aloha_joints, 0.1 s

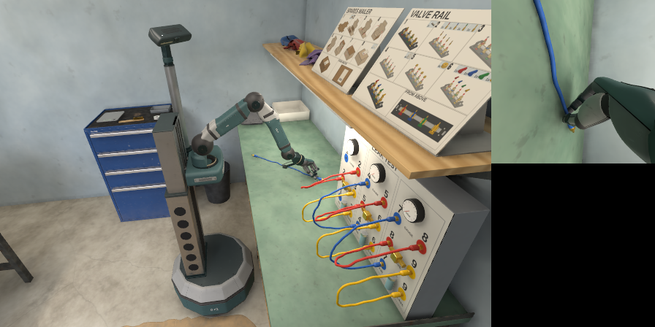R joints -2 49 108 -29 -54, 682 6 14, 44 -47 -76, 74 68 1, 0, tips 15 36 125, 16 56 127, 7 44 74. Torso joints 633. Base. Camera 190 -1246 909, 6 85 -52, 99 -10 -6
[-0.039, 0.848, 1.882, -0.509, -0.944, 0.00, 0.015, 0.036, 0.125, 0.016, 0.056, 0.127, 0.007, 0.044, 0.074, 0.633, 0.000, 0.000, 0.000]

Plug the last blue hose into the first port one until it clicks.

[-0.043, 0.874, 1.923, -0.659, -1.058, 0.00, 0.015, 0.043, 0.125, 0.017, 0.048, 0.125, 0.007, 0.044, 0.074, 0.632, 0.000, 0.000, 0.000]
